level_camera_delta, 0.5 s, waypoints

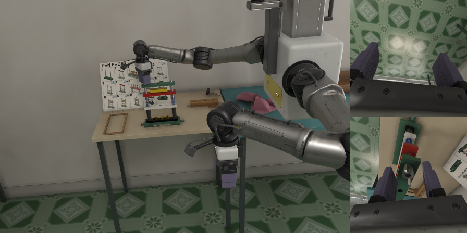R -209 608 1663, 1 100 -1, -47 1 88, 46. L 98 579 783, 0 100 0, -2 0 100, 94. Base. Camera 1628, -4 45 89, 100 8 0

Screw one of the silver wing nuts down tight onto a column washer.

R500499500499416501500 L500500500
